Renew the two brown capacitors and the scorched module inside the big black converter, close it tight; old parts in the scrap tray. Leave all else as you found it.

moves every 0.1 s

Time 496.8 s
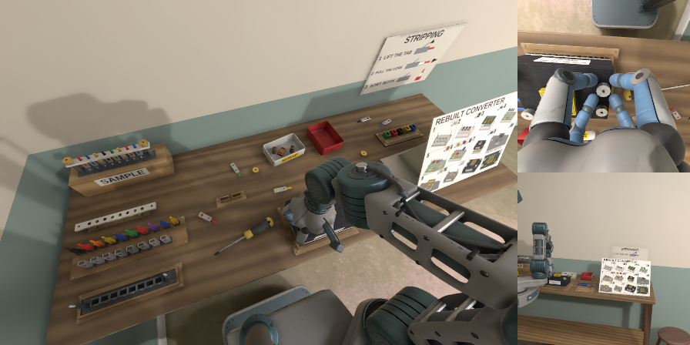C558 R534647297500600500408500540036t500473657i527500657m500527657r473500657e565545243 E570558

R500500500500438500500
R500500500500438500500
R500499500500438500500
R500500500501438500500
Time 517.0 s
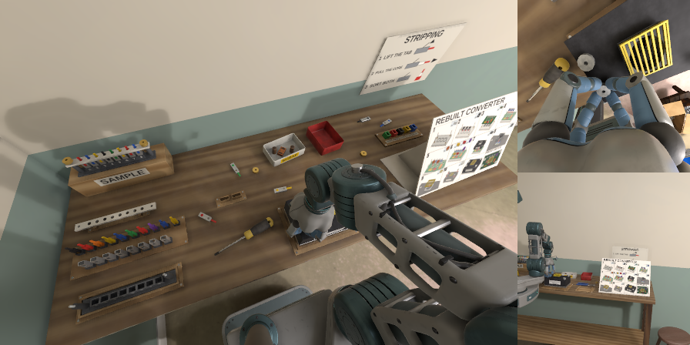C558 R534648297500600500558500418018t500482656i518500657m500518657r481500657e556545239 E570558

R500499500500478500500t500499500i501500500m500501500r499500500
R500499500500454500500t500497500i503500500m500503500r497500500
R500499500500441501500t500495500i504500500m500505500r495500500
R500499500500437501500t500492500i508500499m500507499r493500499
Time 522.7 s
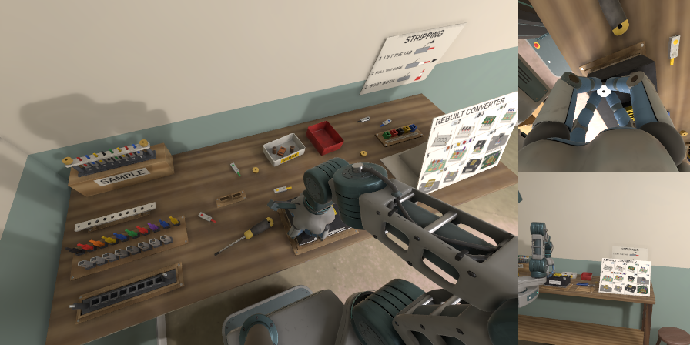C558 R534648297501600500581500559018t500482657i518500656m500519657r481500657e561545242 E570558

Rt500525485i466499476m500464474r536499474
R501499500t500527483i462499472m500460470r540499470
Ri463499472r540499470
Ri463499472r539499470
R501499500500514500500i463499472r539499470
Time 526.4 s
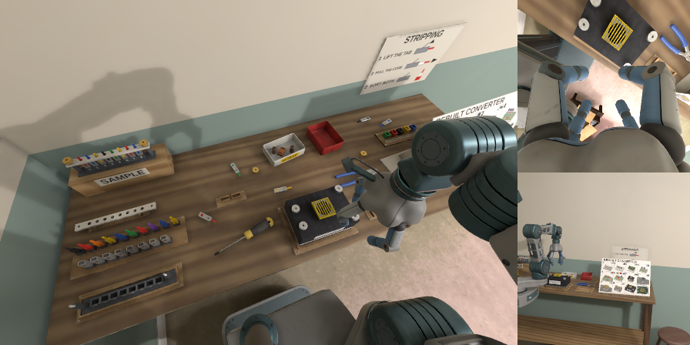C558 R563614290500600500599500512075t500453657i546500657m500547657r454500657e572547218 E570558

hold
hold
hold
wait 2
R500501500
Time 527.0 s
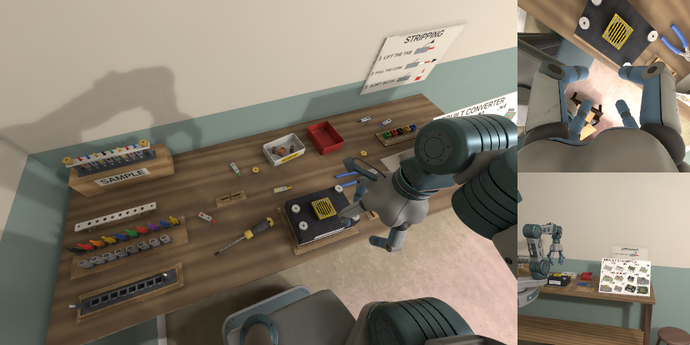C558 R563614290500600500599500513075t500453657i546500657m500547657r454500657e572547218 E570558

hold
R500500500
hold
hold
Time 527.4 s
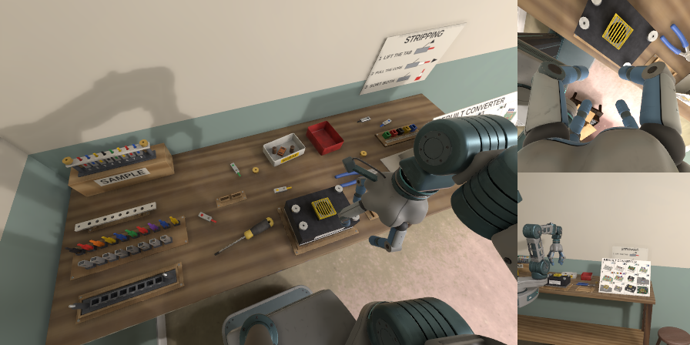C558 R563614290500600500599500513075t500453657i546500657m500547657r454500657e572547218 E570558

hold
hold
hold
hold
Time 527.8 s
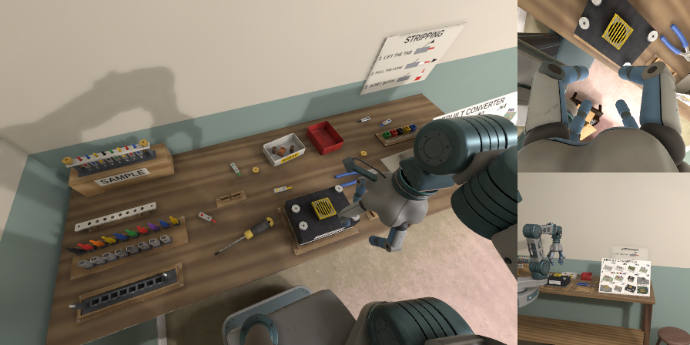C558 R563614290500600500599500513075t500453657i546500657m500547657r454500657e572547218 E570558

done
